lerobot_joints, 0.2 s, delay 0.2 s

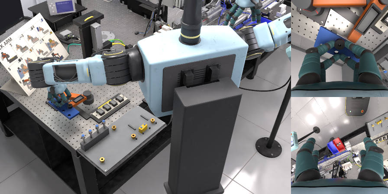R joints 37 119 -11 130 -53 95 120, 290 -347 496, 0 0 -100, 0 100 0, 112, tips 19 -66 131, 19 66 131, -19 66 131, -19 -66 131. L joints 65 62 -95 72 -94 60 -110, 473 440 112, 0 0 -100, -52 -85 0, 18, tips 19 17 130, 19 -17 131, -19 -6 127, -19 7 127. Torso joints 922. Base. Camera -758 396 1180, 71 -22 -67, -30 -95 0
{"right_j1.pos": 36.6, "right_j2.pos": 119.4, "right_j3.pos": -10.8, "right_j4.pos": 130.5, "right_j5.pos": -53.3, "right_j6.pos": 95.2, "right_j7.pos": 119.9, "right_grip.pos": 100, "right_thumb_x.pos": 18.6, "right_thumb_y.pos": -65.8, "right_thumb_z.pos": 131.2, "right_index_x.pos": 18.6, "right_index_y.pos": 65.7, "right_index_z.pos": 131.2, "right_middle_x.pos": -18.6, "right_middle_y.pos": 65.7, "right_middle_z.pos": 131.2, "right_ring_x.pos": -18.6, "right_ring_y.pos": -65.7, "right_ring_z.pos": 131.2, "left_j1.pos": 64.6, "left_j2.pos": 62.2, "left_j3.pos": -94.7, "left_j4.pos": 72.4, "left_j5.pos": -93.8, "left_j6.pos": 60.5, "left_j7.pos": -109.6, "left_grip.pos": 16, "left_thumb_x.pos": 18.7, "left_thumb_y.pos": 17.1, "left_thumb_z.pos": 130.2, "left_index_x.pos": 18.6, "left_index_y.pos": -16.9, "left_index_z.pos": 131.0, "left_middle_x.pos": -18.6, "left_middle_y.pos": -5.7, "left_middle_z.pos": 127.0, "left_ring_x.pos": -18.6, "left_ring_y.pos": 6.9, "left_ring_z.pos": 126.7, "t1.pos": 921.9, "forward.pos": 0.0, "left.pos": 0.0, "turn_left.pos": 0.0}

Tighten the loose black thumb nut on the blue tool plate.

{"right_j1.pos": 36.7, "right_j2.pos": 119.4, "right_j3.pos": -10.8, "right_j4.pos": 130.5, "right_j5.pos": -53.3, "right_j6.pos": 95.2, "right_j7.pos": 119.8, "right_grip.pos": 100, "right_thumb_x.pos": 18.6, "right_thumb_y.pos": -65.8, "right_thumb_z.pos": 131.2, "right_index_x.pos": 18.6, "right_index_y.pos": 65.7, "right_index_z.pos": 131.2, "right_middle_x.pos": -18.6, "right_middle_y.pos": 65.7, "right_middle_z.pos": 131.2, "right_ring_x.pos": -18.6, "right_ring_y.pos": -65.7, "right_ring_z.pos": 131.2, "left_j1.pos": 64.5, "left_j2.pos": 59.9, "left_j3.pos": -93.7, "left_j4.pos": 67.0, "left_j5.pos": -92.1, "left_j6.pos": 61.3, "left_j7.pos": -159.9, "left_grip.pos": 3, "left_thumb_x.pos": 18.5, "left_thumb_y.pos": 7.1, "left_thumb_z.pos": 126.6, "left_index_x.pos": 18.6, "left_index_y.pos": -0.5, "left_index_z.pos": 124.7, "left_middle_x.pos": -18.6, "left_middle_y.pos": -0.5, "left_middle_z.pos": 125.0, "left_ring_x.pos": -18.6, "left_ring_y.pos": 2.2, "left_ring_z.pos": 124.7, "t1.pos": 921.9, "forward.pos": 0.1, "left.pos": 0.0, "turn_left.pos": 0.0}
